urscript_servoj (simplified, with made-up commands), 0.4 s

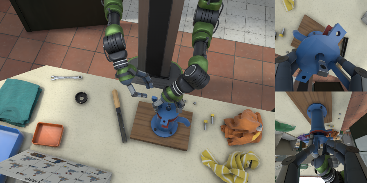R joints -15 -6 111 18 -46 -138, 517 14 282, 18 75 -64, -97 23 0, 29, tips 0 -24 145, 12 22 146, -12 23 147. L joints -4 7 97 40 -79 116, 555 112 214, 11 -7 -99, 38 -92 11, 66, tips 0 43 143, 12 -42 145, -12 -39 145. Torso joints 831. Camera 1038 64 1277, -45 -8 -89, -18 98 1
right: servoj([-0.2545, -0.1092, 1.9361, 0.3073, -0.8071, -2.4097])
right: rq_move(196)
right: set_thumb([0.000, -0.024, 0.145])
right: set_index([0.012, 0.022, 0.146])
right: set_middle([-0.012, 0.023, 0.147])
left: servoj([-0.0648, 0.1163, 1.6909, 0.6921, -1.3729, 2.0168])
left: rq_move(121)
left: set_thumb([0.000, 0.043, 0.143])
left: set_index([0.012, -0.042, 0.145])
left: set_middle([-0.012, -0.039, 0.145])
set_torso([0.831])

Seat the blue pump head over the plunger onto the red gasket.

right: servoj([-0.2957, -0.0871, 1.9107, 0.2710, -0.7960, -2.3691])
right: rq_move(195)
right: set_index([0.012, 0.023, 0.146])
left: servoj([-0.0631, 0.1138, 1.6946, 0.6965, -1.3711, 2.0138])
left: rq_move(152)
left: set_thumb([0.000, 0.014, 0.137])
left: set_index([0.012, -0.021, 0.143])
left: set_middle([-0.012, -0.024, 0.144])
